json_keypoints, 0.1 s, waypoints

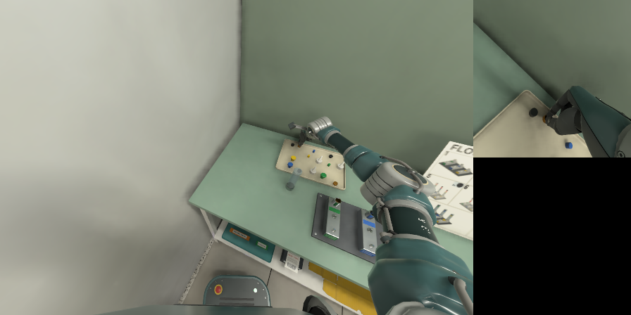R 733 -331 878, 0 0 -100, 97 -24 0, 0, tips 15 42 124, 17 54 126, 7 43 69, -10 41 61, -21 40 55. Base. Camera 132 -3 1477, 64 1 -77, 2 -100 0
{"arm": {"points": [732.6, -331.2, 997.9, 723.5, -328.4, 877.9, 742.9, -333.3, 878.0], "thumb": [14.9, 42.2, 124.0], "index": [16.7, 53.7, 126.0], "middle": [6.6, 43.3, 68.5], "ring": [-9.6, 40.9, 61.2], "little": [-21.2, 40.2, 55.2]}, "base": [0.0, 0.0, 0.000]}

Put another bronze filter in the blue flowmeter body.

{"arm": {"points": [726.3, -330.4, 996.8, 716.5, -327.6, 876.8, 736.5, -332.6, 876.8], "thumb": [15.7, 46.2, 123.4], "index": [17.3, 49.3, 124.7], "middle": [6.6, 43.3, 68.4], "ring": [-9.7, 41.1, 61.7], "little": [-21.0, 40.2, 55.1]}, "base": [0.0, -0.1, 0.000]}
